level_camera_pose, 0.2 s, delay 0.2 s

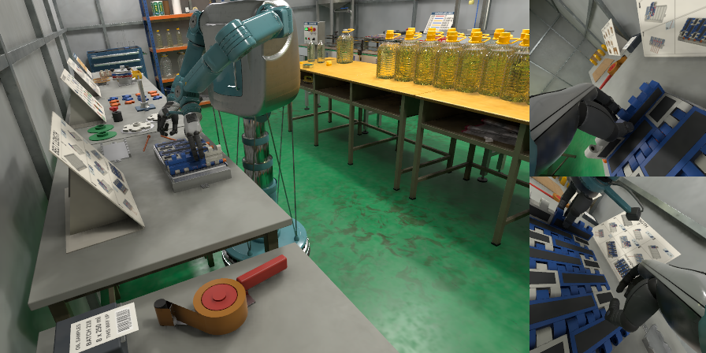R -404 428 1298, -11 97 -23, -42 -26 -87, 7, tips 18 31 106, 18 63 108, 6 43 74. L -258 432 1098, 7 99 -10, -27 12 96, 13, tips 24 -32 124, 21 -62 126, 3 -59 125. Base. Camera 1365, -3 43 90, 100 8 0
R399607575489597477458474413007t500500500i500500500m500500500 L436608525507599490473512596013t500500500i500500500m500500500 B500500500

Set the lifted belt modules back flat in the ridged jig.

Rt500499500 L436608525507599490473512596030t495510499i500490499m500489500
